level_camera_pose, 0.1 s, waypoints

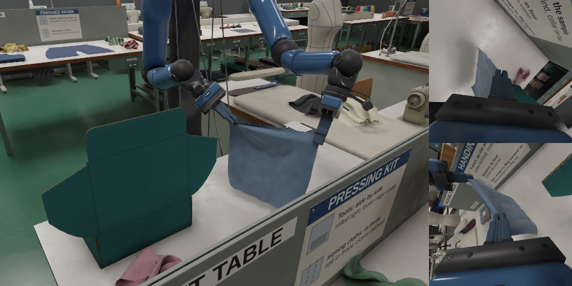R 68 409 953, 73 57 -38, -68 61 -40, 2. L 309 412 830, -29 91 -31, -43 -41 -81, 2. Base. Camera 724, 1 46 89, 100 -3 0
R517602488573557462432561460002 L577603457471591469457459419002 B500500500

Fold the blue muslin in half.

R517602488573557463432562461000 L578603458472591469457459419000
